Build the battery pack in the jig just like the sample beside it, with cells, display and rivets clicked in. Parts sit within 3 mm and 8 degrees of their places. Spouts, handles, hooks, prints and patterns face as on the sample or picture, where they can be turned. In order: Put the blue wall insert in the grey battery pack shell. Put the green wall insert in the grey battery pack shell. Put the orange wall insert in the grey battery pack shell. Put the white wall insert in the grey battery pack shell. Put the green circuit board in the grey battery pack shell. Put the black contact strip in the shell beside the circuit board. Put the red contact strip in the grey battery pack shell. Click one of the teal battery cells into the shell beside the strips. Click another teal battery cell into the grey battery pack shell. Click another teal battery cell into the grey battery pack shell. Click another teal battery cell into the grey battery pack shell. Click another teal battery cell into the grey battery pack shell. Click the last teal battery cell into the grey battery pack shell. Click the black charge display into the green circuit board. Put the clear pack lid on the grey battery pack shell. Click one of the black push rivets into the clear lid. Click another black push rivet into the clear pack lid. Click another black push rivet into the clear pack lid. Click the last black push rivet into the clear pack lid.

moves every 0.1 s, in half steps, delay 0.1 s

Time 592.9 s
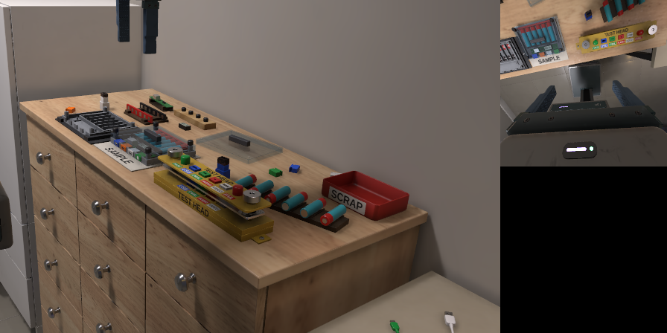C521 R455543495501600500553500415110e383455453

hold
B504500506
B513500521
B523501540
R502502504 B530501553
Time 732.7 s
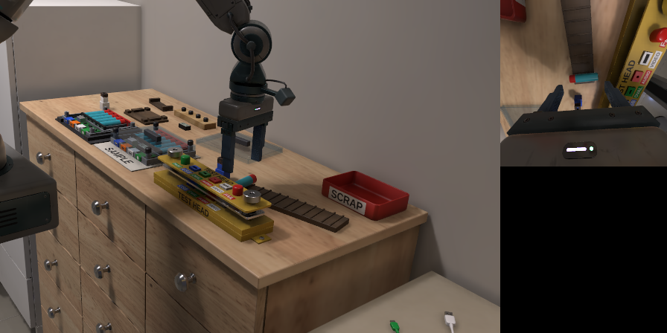C521 R506596496500600500439500420079e440478496

hold
hold
hold
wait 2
R500506500
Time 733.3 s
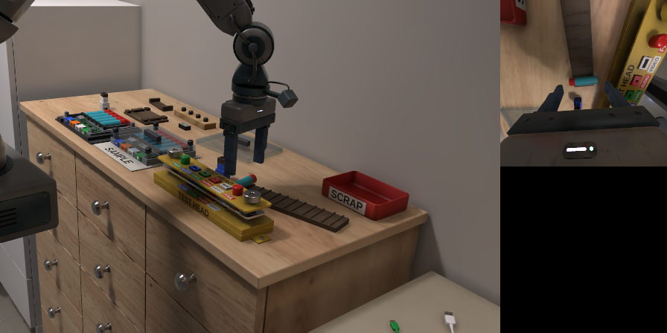C521 R506597495500600500440500420079e441479495

R500516500
R500526500
R500530500
R500524500
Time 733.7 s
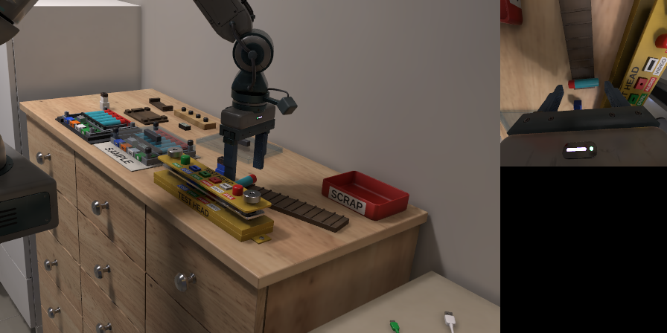C521 R506601495500600500440500420079e442480496

R500514500
hold
R500500500500500500460
R500500500500500500460
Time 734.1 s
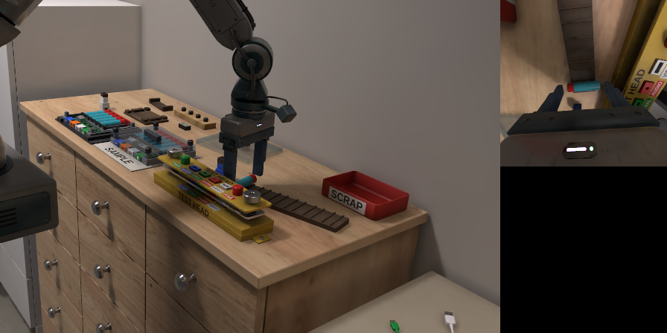C521 R506603495500600500440500420079e444482496

R500500500500500500460
R500500500500500500490
R500498500500500500490
R500490500500500500490
R500476500
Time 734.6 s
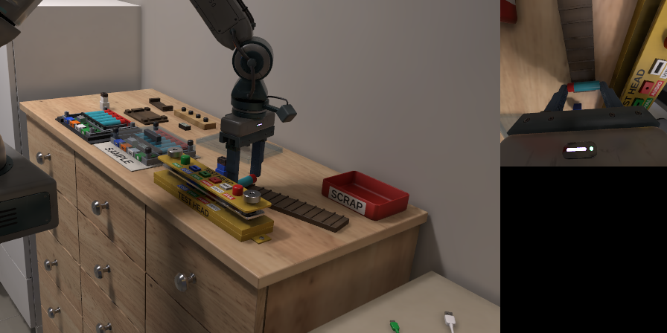C521 R506603495500600500440500420063e444482496

R495458503
R488446511
R470456527500502500500
R452476548500506500500e450480520
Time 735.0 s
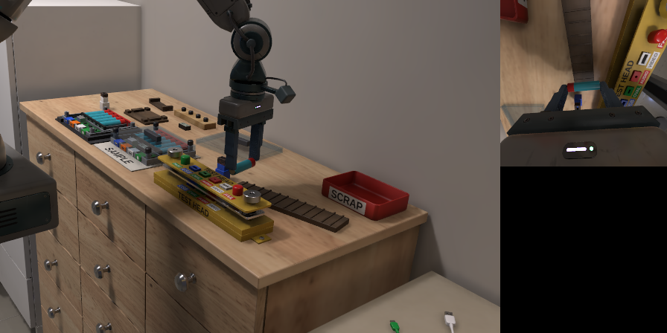C521 R505594497501600500439501421063e439477495

R433490566500506500500
R420498578500508500500
R416500583500508500500
R413500586500508500500
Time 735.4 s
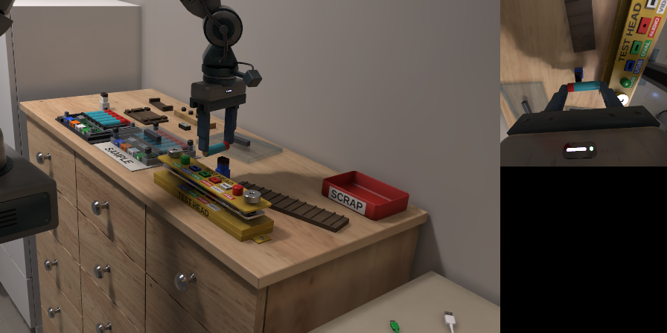C521 R489592512501600500435501424063e428473500

R413500586500508500500
R411500585499508501500
R413500583500508503500
R414500584501508501500
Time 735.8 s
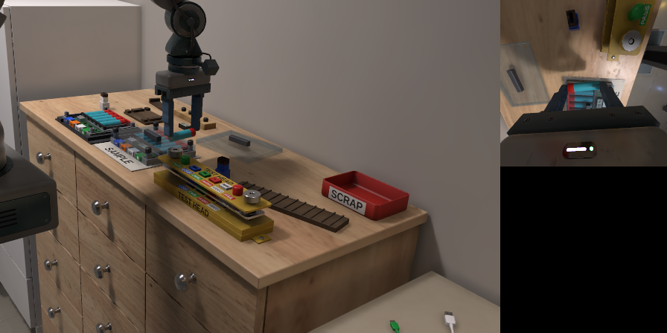C521 R471592531501600500431500428063e415471506

R414500584500508500500
R413500586500508500500
R413500586500508500500
R414500584501508501500
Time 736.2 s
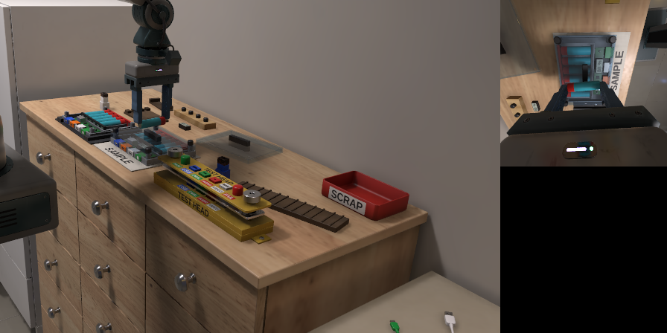C521 R452592550501600500426500433063e404471511

R418502580501508501500
R424506574500506500500
R437516562500504500500
R453522547501504501500
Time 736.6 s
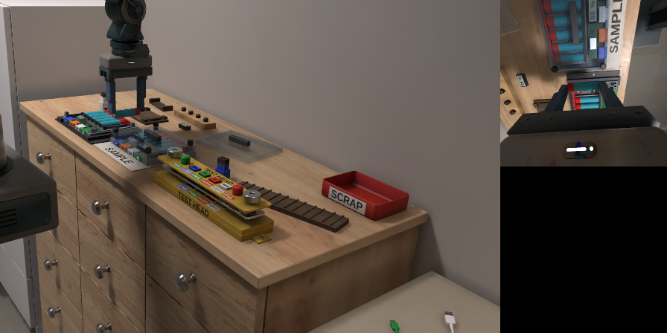C521 R435593567500600500423500436063e393474517

R472522529
R485516514500502500500
R492508506
hold
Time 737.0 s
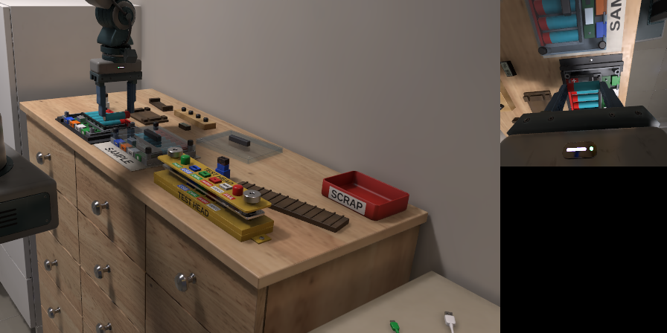C521 R429597573500600500421500438063e390478522

hold
hold
R501504499
R501510499
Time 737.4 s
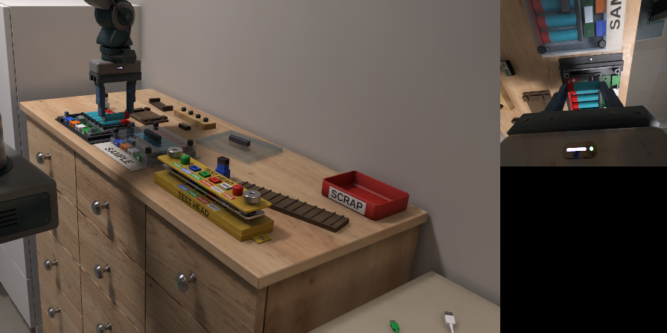C521 R429598573500600500421500438063e390478522

R503516500
R501520501
R500516500
R499512499
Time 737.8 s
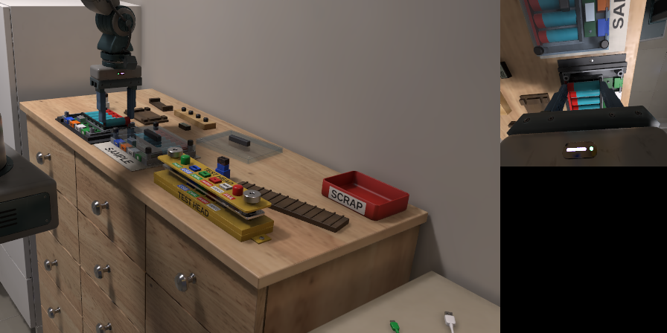C521 R429601573500600500421500438063e391479524

hold
R501504499
hold
R500500500500500500510
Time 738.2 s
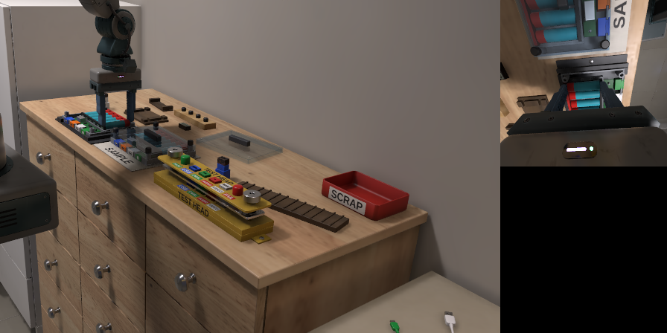C521 R429603573500600500421500438063e391480525

R500500500501500499507
R500500500501500499465
R500498500500500500500
R500496500
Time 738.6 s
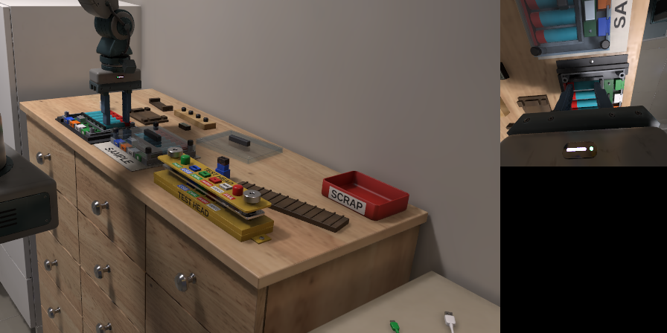C521 R429603573501600501421501438038e391480525

R500500500
R500504500
R500512500
R500516500
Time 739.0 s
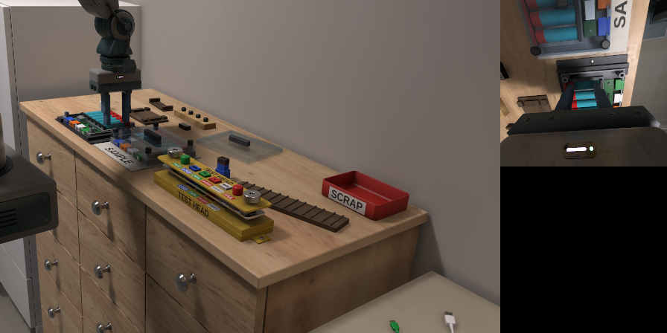C521 R429603573501600501421501438038e391480525

R500522500
R500524500
R500526500
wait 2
R500514500
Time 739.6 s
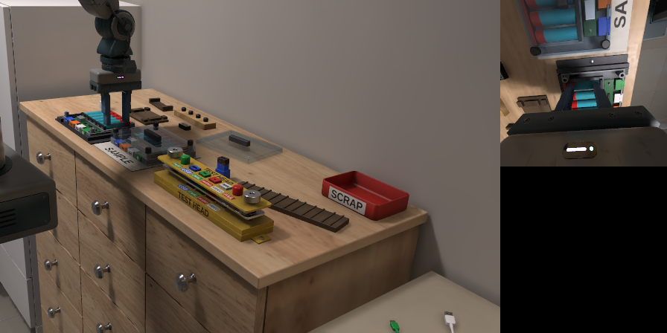C521 R429603573500600501421501438038e391481526

R500502500
R501478501
R504456501500496500510
R514458505500484500500
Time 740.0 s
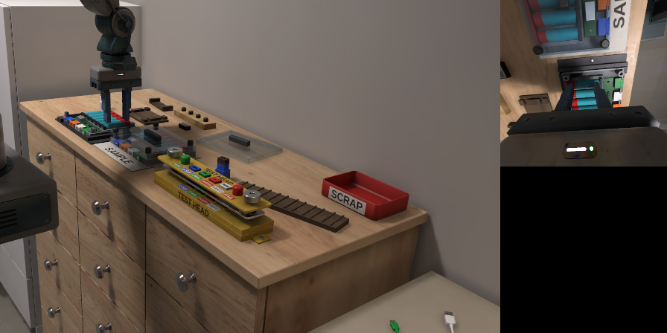C521 R429600573500600500422501438039e391480524

R528476511500468500500
R547492523500448500500
R563498529500430500500
R571500531500420500500
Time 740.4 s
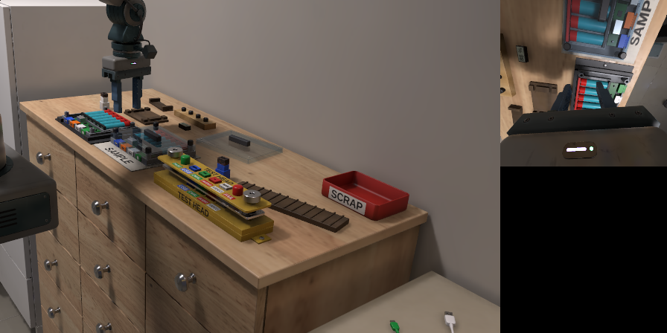C521 R437595577501600500444501417048e395478523

R573500533500416500500
R574502534500416500500
R574502534501416501500
R571506531501418501500
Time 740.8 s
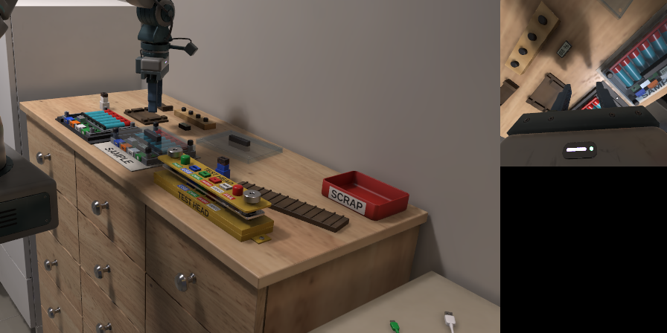C521 R453595584500600500503500400048e409484526

R565514529500424500500
R552520525501438499500
R541522520501454499500
R525516511500470500500
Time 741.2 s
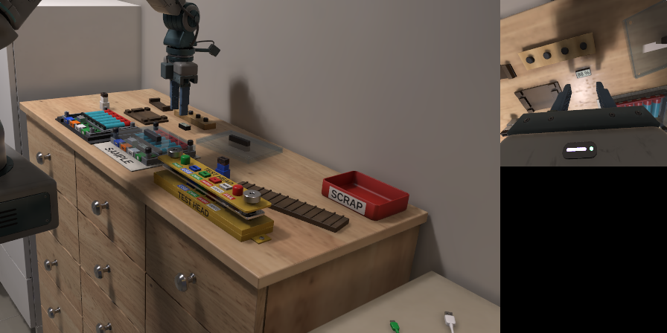C521 R466599589500600500552500415048e422492528

R513512506500484500500
R506506502500492500500
Re496502504
hold
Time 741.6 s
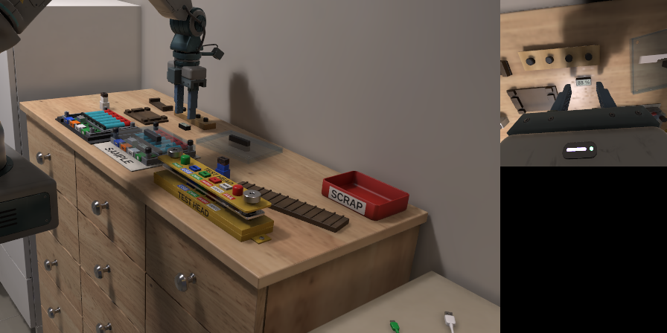C521 R469601591500600500562500421048e426496529

hold
hold
hold
R500508500
R500518500
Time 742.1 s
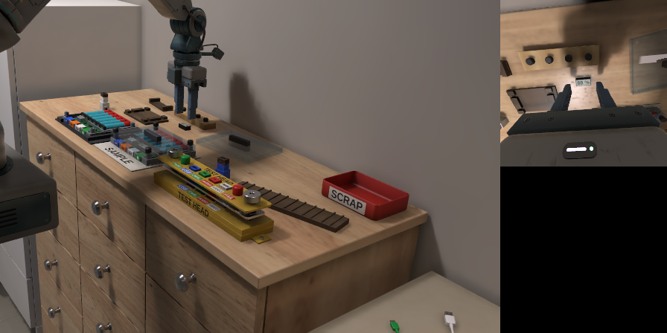C521 R469601590500600500562500421048e425496530

R500528500
R500532500
R500526500
R499514499
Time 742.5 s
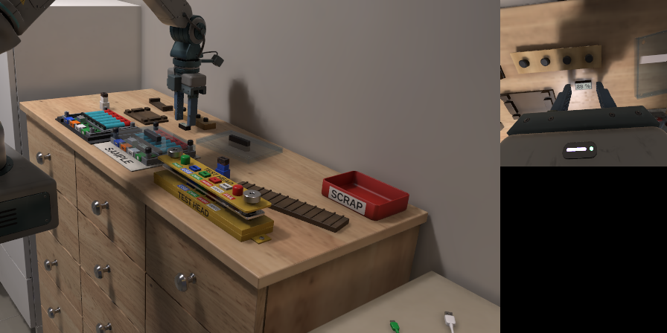C521 R469606591500600500562500421048e426498531

R499506499
R500502500501500499460
R500500500501500499460
R500498500500500500461
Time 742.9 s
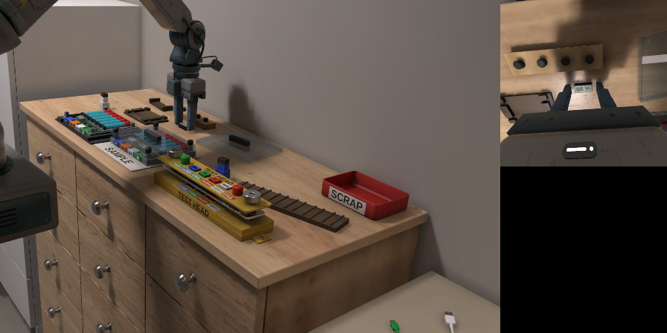C521 R469608590501600500562500421039e426499532

hold
R500498500
R500490500
R499476499
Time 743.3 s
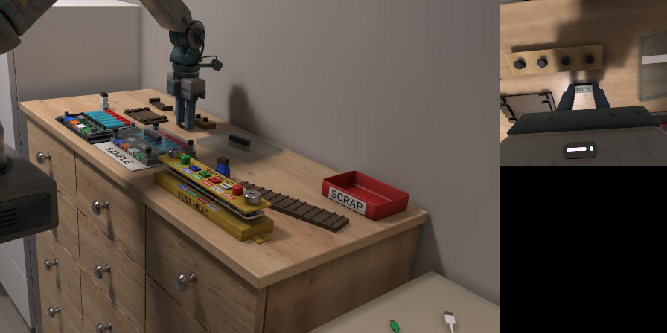C521 R469608591501600500562500421033e426499532

R490454496501500501500
R477440490
R448446480500500506500
R420466472500500508500
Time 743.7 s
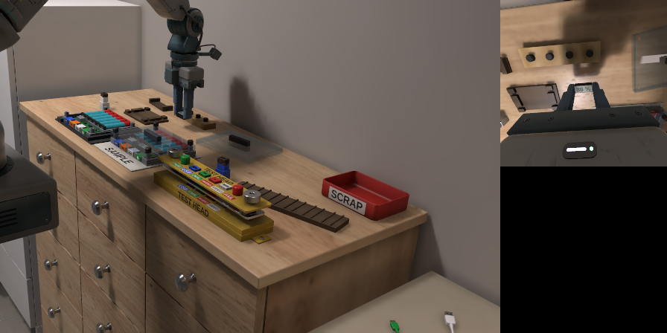C521 R467599590500600501562501421033e423493528

R400484465502500510500
R390494458503500511500
R386498457503500511500
R386502457502500513500
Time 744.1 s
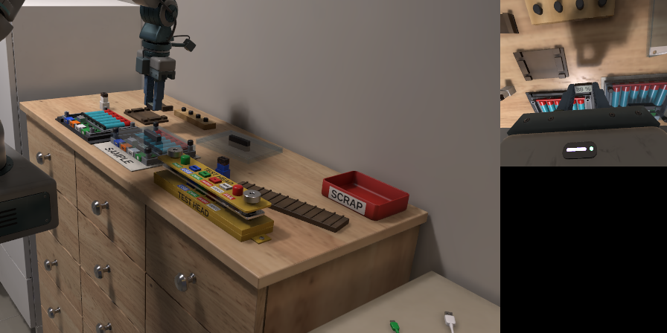C521 R446594583493600503561507421033e415481521

R391506460502500513500
R404510463502500510500
R423514472502500507500
R445518481502500507500
